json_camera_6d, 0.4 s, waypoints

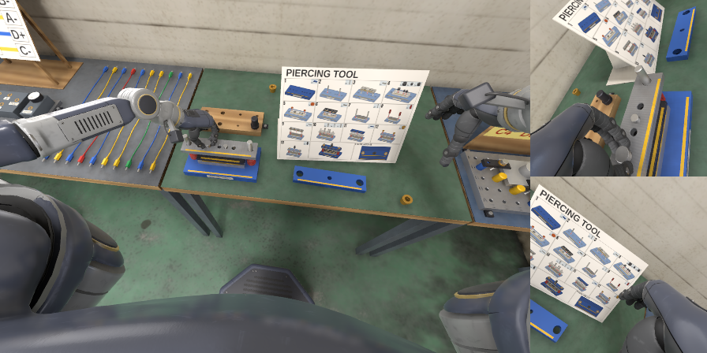R 353 -82 459, 0 47 88, 14 -87 47, 96, tips 15 -12 123, 21 106 124, 4 106 125, -13 107 122, -28 104 102. L -180 -108 713, 1 50 87, -80 52 -29, 15, tips 15 -29 124, 25 -58 126, 7 -59 125, -10 -42 56, -22 -41 51. Base. Head 8 62. Camera 694, 0 -47 -88
{"right": {"position": [0.353, -0.082, 0.459], "rotation": [-0.990, -0.123, 0.065, 0.139, -0.874, 0.466], "gripper": 0.096, "thumb": [0.015, -0.012, 0.123], "index": [0.021, 0.106, 0.124], "middle": [0.004, 0.106, 0.125], "ring": [-0.013, 0.107, 0.122], "little": [-0.028, 0.104, 0.102]}, "left": {"position": [-0.180, -0.108, 0.713], "rotation": [0.597, 0.692, -0.406, -0.803, 0.520, -0.293], "gripper": 0.015, "thumb": [0.015, -0.029, 0.124], "index": [0.025, -0.058, 0.126], "middle": [0.007, -0.059, 0.125], "ring": [-0.010, -0.042, 0.056], "little": [-0.022, -0.041, 0.051]}, "base": [0.000, 0.000, 0.000], "head": [0.139, 1.081]}

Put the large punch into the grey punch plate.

{"right": {"position": [0.353, -0.082, 0.460], "rotation": [-0.990, -0.123, 0.065, 0.139, -0.873, 0.468], "gripper": 0.096, "thumb": [0.015, -0.012, 0.123], "index": [0.021, 0.106, 0.124], "middle": [0.004, 0.106, 0.125], "ring": [-0.013, 0.107, 0.122], "little": [-0.028, 0.104, 0.102]}, "left": {"position": [-0.180, -0.108, 0.713], "rotation": [0.597, 0.692, -0.406, -0.802, 0.520, -0.294], "gripper": 0.018, "thumb": [0.015, -0.026, 0.125], "index": [0.025, -0.061, 0.126], "middle": [0.007, -0.061, 0.125], "ring": [-0.010, -0.041, 0.056], "little": [-0.021, -0.040, 0.052]}, "base": [0.000, 0.000, 0.000], "head": [0.139, 1.080]}
